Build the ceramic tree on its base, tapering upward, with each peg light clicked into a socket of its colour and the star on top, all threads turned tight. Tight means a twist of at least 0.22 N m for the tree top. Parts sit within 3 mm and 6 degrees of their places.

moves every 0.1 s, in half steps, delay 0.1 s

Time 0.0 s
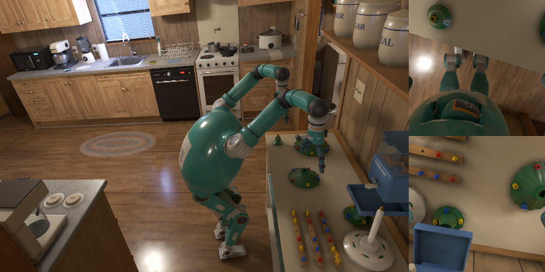C531 R595677470500600500485500599126t500425646i512574647m488574647e586639541 L589679578500600500514500401126t500575645i512426647m488426647e572640649

hold
B500503503
B498509512
B496517523
B495524532
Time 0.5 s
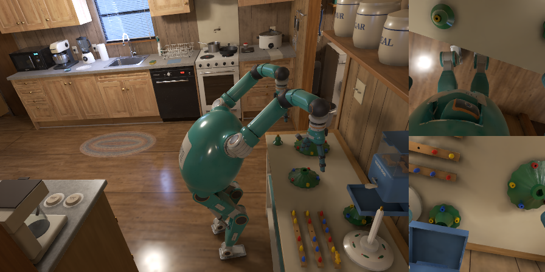C531 R598677476499600501482499598126t500425646i512574647m488574647e586639547 L588679584500600501517501402126t500575645i512426647m488426647e568640655

B495528537
B494529538
B494526535
B496520527
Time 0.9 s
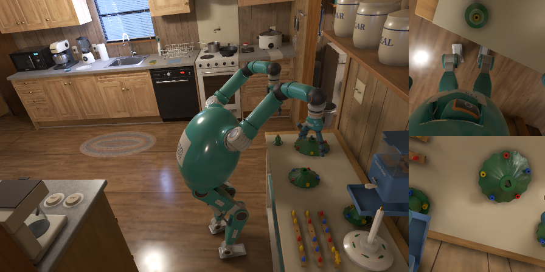C531 R604676503499600500470500595126t500425646i512574647m488574647e585639569 L581679609500600500529500404126t500575645i512426647m488426647e555640674

B498512516
hold
hold
hold
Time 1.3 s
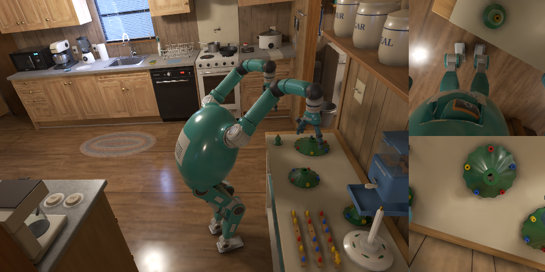C531 R605677506499600500468500595126t500425646i512574647m488574647e584639574 L580679611500600500531500405126t500575645i512426647m488426647e551640678

hold
hold
hold
hold
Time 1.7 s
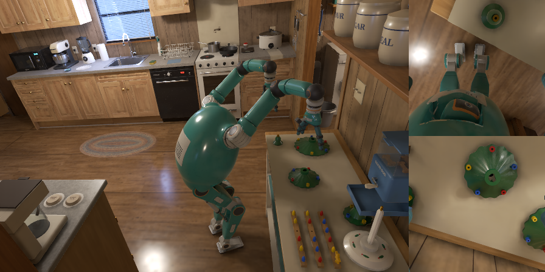C531 R605677506499600500468500595126t500425646i512574647m488574647e584639574 L580679611500600500531500405126t500575645i512426647m488426647e551640678

R501498498501504498500t500502500i500498500m500498500 L501502513500498500500
R500494500501510496500t500511500i500489500m500489500 L501506530500494500500
R498490499500518494500t500512500i500488500m500488500 L504512559500490500500
R500490496502526490500t500510499i500489499m500489499 L503516582500486500500
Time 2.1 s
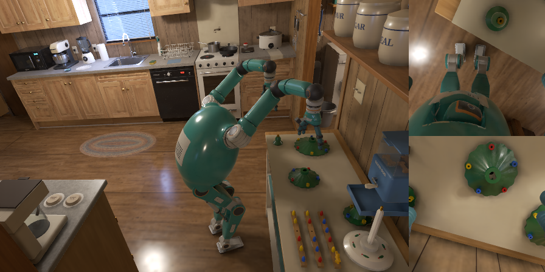C531 R605676506502600501476500597112t500435646i512564647m488564647e584639574 L581681618500600500534500406126t500575645i512426647m488426647e550641684

R500496489502532488500t500507499i500490499m500490499 L505518600500482500500
R499502485502536488500t500506500i500489500m500489500 L505520606500482500500
R500510483503536486500t500506500i500488500m500488500 L504522608500482500500e458520578
R503516482505536487500t500506500i500489500m500489500 L506522609502480501500e454520572
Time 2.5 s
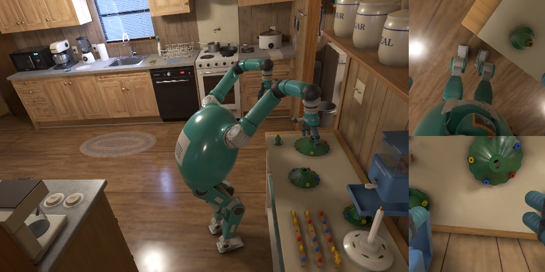C531 R605676503512599501501499600091t500443646i512551647m488551647e586640572 L582685640501600500547499412126t500575645i512426647m488426647e542646702

R501518479507534488500t500508500i500495500m500495500 L506520609502480501500e454524566
R502520477507534486500t500508500i500497500m500497500 L506520609499480502500e454526562
R502520477507534486500t500501500 L506520609500482500500
R499520478509536488500t500504501i500492500m500492500 L504520610502480501500
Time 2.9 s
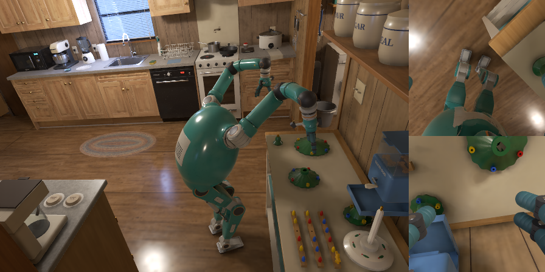C531 R606680498523597502529491595078t500450646i512545647m488545647e588641569 L583690667500600500561500420126t500575645i512426647m488426647e532651716

R501520479509536488500t500501500i500499500m500499500 L496522609502480501500
R502520477509534486500t500504500i500498500m500498500 L489520609500480500500
R500520477511534487500t500503499i500503500m500503500 L477518607500478500500
R499520478513534488500i500502500m500502500 L465516604502476501500e428518537
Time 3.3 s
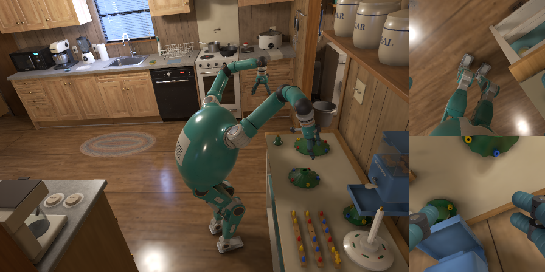C531 R607684494532595502549482585072t500453646i512542647m488542647e591643565 L581693688500600499571499430126t500575645i512426647m488426647e520658726

R501520479513534488500e503498480 L451514597502476501500e421516535
R502520477514532486500 L441510591500478500500e416520531
R501520479514532486500 L429508582500478500500
R501522479516532487500 L417506574502478501500
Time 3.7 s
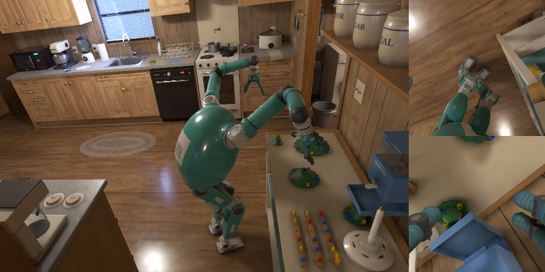C531 R607689489541591503566468568072t500455645i512544647m488544647e592643560 L568696708500600499582500443126t500575645i512426647m488426647e501662733

R502520477517532489500 L409504562502478501500
R502520477517532489500 L403502554500478500500
R501520479518532487500 L399502548500480500500
R499520478518530487500 L400500544499482502500
